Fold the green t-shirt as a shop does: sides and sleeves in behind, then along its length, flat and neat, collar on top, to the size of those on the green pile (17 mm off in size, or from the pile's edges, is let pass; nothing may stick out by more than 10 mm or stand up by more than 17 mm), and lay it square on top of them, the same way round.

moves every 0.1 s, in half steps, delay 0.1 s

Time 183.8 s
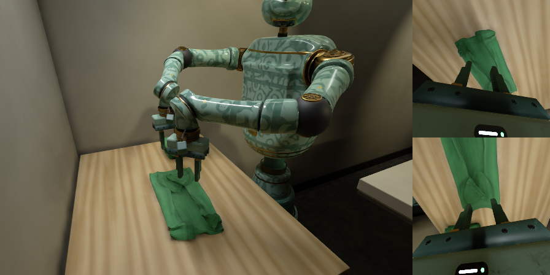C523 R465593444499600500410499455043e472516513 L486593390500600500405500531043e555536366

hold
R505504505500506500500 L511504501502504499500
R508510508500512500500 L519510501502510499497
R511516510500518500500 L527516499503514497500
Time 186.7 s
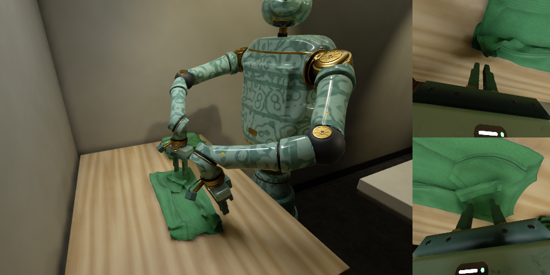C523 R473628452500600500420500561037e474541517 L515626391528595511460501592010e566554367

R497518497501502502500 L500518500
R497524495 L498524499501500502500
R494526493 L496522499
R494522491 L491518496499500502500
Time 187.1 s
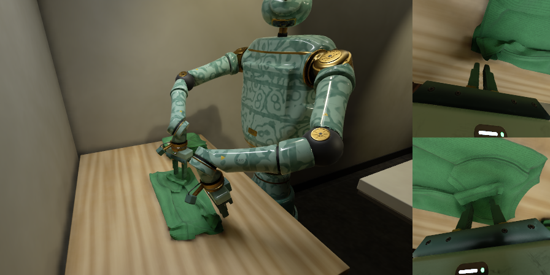C523 R472632451499600500421499561037e475543516 L515629391528595512460501592010e566556368

R491516488500500500497 L486514495497500505500
R488510485500500500496 L481510492
R487504483 L477506491499500504500
R485500481498500501503 L473504491499500504500
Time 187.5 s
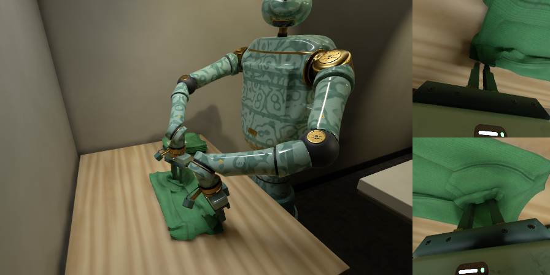C523 R470635449500600501421500561033e477546512 L512632390526596511460501592010e565557369

R487500481 L472504489497500505500
R485500481 L472506489497500505500
R487498481 L472508487
R485498481 L472508487499500504500
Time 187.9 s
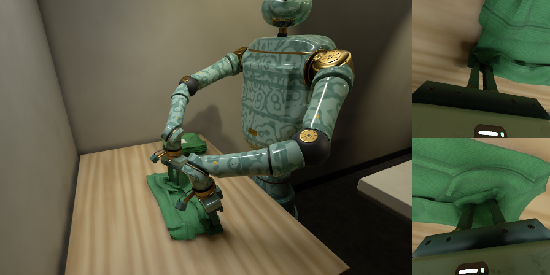C523 R467636445500600500421500561036e479547508 L506634387524597510460501592010e561558372

R485500481 L472508487
R485500483 L472506487497500505500
R487498481 L472504487497500505497
R485498481501500502500 L472500487497500505500
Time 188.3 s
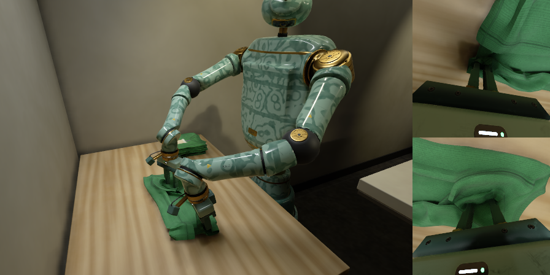C523 R464636441500600500421500561036e483548502 L499635384521597509460500592010e556559376

R485496481 L472496489499500504500
R485492481 L474488488499500504506
R485486483 L476480488497500505500
R490474484 L481470490497500505500
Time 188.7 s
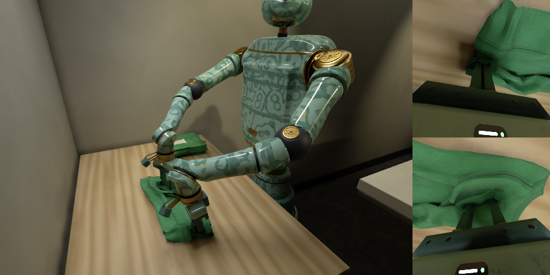C523 R461635436500600500421500561036e486548496 L494634381518598508460500592009e552557378

R491462488 L486460493
R494450493 L494450500499500502500
R500442500 L502442506
R508434508 L510436514e514468467
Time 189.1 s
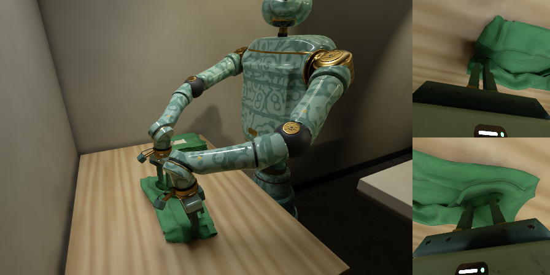C523 R459628434500600500421500561036e485544496 L491627380516598507460500592009e552554376

R515430517 L518436522
R521432524 L524436527
R522438527 L524440527
R521454526 L524454523
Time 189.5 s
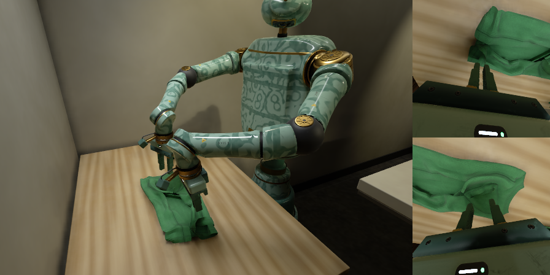C523 R462614437499600500421499561036e477534504 L494614384515599506460500592009e556548370

R518470520 L521470517
R511486512 L513486511
R503494505 L505494505
hold
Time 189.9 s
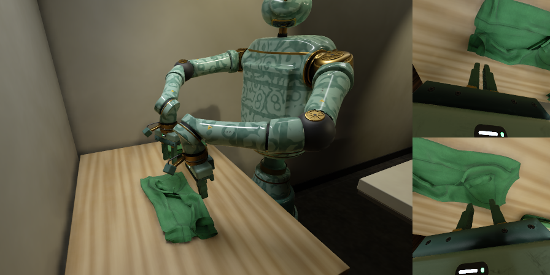C523 R465607441499600500421499561036e474529510 L498607388516599506460500592009e559545366

hold
R504502509499492498500 L499504498500492500505
R508504516500482500500 L497508497499486502500
R510506522500476500500 L495512497497480503500
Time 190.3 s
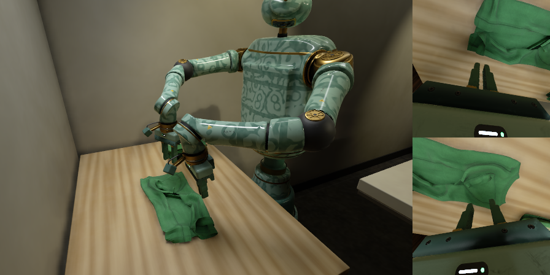C523 R465607442500600500420500560036e474529510 L498607388516598507458500591013e559545366

R512508524500474500500 L495512497497476503500
R513510526500470500500 L495516497497474503500
R513512528500466500500 L495518495495472503506
R513514528501464498500 L495520495495468505500
